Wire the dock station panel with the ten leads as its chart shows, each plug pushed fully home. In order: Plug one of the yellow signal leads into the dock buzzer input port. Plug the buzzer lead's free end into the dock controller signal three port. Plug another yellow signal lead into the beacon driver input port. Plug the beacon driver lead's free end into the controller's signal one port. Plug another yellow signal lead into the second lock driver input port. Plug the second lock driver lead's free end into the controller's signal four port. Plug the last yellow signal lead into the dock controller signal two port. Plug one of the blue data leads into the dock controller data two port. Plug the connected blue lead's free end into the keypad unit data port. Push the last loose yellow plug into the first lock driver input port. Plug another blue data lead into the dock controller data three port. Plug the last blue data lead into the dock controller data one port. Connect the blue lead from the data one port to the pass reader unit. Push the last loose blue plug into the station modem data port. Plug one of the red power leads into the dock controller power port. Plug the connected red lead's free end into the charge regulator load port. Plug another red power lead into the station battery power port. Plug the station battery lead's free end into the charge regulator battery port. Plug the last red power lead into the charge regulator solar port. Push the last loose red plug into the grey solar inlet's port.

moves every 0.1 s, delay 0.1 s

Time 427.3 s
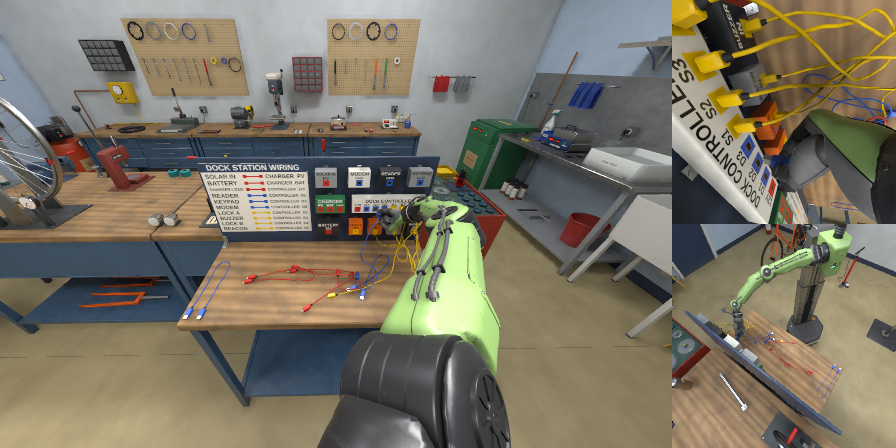C535 R543625442432505573501600494001t518537624i517560625m507546562r490544555e560570341 E440536

R497500506501502496500
R498500505501503498500
R498500504501504500500
R499500503501504500500
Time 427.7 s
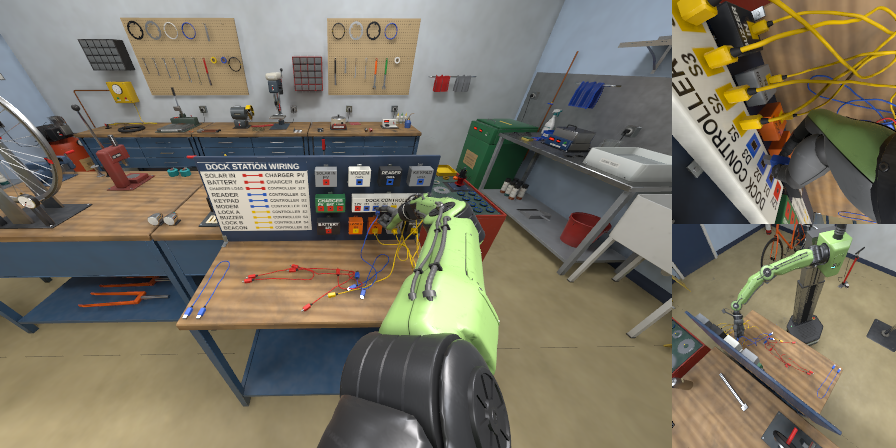C535 R543625445435507575505600496001t518537624i517560625m507546562r490544555e559568342 E440536

R499499503501503500500t500518493r500499501
R499500502500502500500
hold
hold
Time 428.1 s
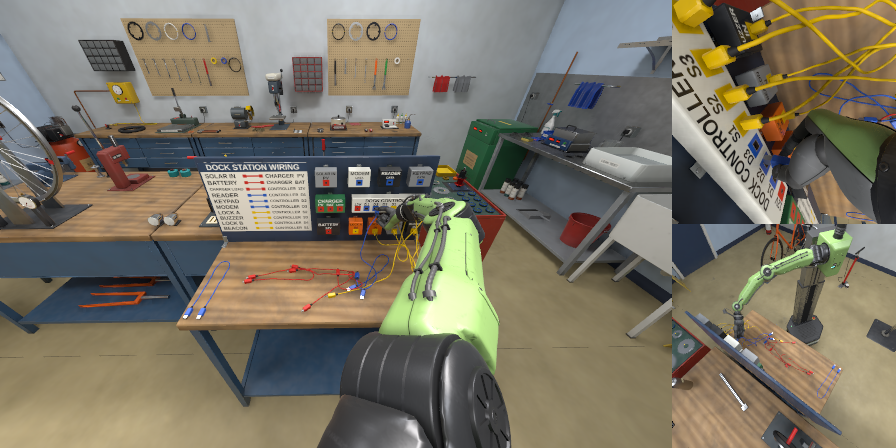C535 R542625446438506578504600496001t517537624i517560625m507546562r490543556e559568342 E440536

Rt502523490i503476489
Rt503527488i504472487
Rt504531484i506468483
R498500501500501500500t502525489i505474488m500500499r500501499
